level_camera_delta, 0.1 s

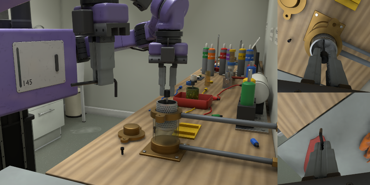R -62 83 486, 2 100 1, 69 -1 -73, 4. L 75 155 707, 0 100 0, 99 0 -15, 15. Base. Camera 323, 0 22 98, 100 0 0

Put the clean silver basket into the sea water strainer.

R500500500500500500497 L500531500500500500485 B500500500
